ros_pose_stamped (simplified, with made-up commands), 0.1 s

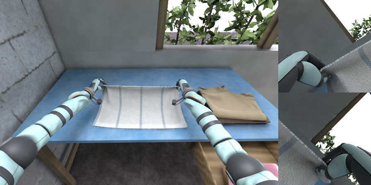R 776 -224 917, 71 5 -70, 71 -1 71, 0, tips 16 33 104, 17 44 105, 3 38 105. L 781 204 917, 66 -35 -66, -71 1 -71, 0, tips 13 -38 102, 18 -44 105, 7 -47 104. Base. Head 0 31. Camera 151 1 1378, 78 0 -63, 0 -100 0
right_pose: {position: {x: 0.7763, y: -0.2244, z: 0.9173}, orientation: {x: 0.650, y: 0.656, z: 0.287, w: 0.255}}
right_gripper: {position: 0.0000}
right_thumb: {thumb_x: 0.0165, thumb_y: 0.0332, thumb_z: 0.1041}
right_index: {index_x: 0.0175, index_y: 0.0445, index_z: 0.1048}
right_middle: {middle_x: 0.0035, middle_y: 0.0378, middle_z: 0.1047}
left_pose: {position: {x: 0.7809, y: 0.2039, z: 0.9174}, orientation: {x: -0.592, y: 0.695, z: -0.380, w: 0.152}}
left_gripper: {position: 0.0000}
left_thumb: {thumb_x: 0.0132, thumb_y: -0.0383, thumb_z: 0.1017}
left_index: {index_x: 0.0181, index_y: -0.0437, index_z: 0.1045}
left_middle: {middle_x: 0.0074, middle_y: -0.0466, middle_z: 0.1045}
base: {forward: 0.0000, left: 0.0000, turn_left: 0.000}
head: {pan: 0.002, tilt: 0.549}

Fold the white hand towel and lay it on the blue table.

right_pose: {position: {x: 0.7768, y: -0.2239, z: 0.9146}, orientation: {x: 0.650, y: 0.656, z: 0.287, w: 0.254}}
right_thumb: {thumb_x: 0.0198, thumb_y: 0.0719, thumb_z: 0.0780}
right_index: {index_x: 0.0155, index_y: 0.0193, index_z: 0.0892}
right_middle: {middle_x: 0.0048, middle_y: 0.0247, middle_z: 0.0958}
left_pose: {position: {x: 0.7812, y: 0.2045, z: 0.9149}, orientation: {x: -0.591, y: 0.695, z: -0.380, w: 0.152}}
left_thumb: {thumb_x: 0.0191, thumb_y: -0.0697, thumb_z: 0.0799}
left_index: {index_x: 0.0155, index_y: -0.0191, index_z: 0.0895}
left_middle: {middle_x: 0.0045, middle_y: -0.0340, middle_z: 0.0977}
base: {forward: 0.0002, left: 0.0000, turn_left: 0.000}
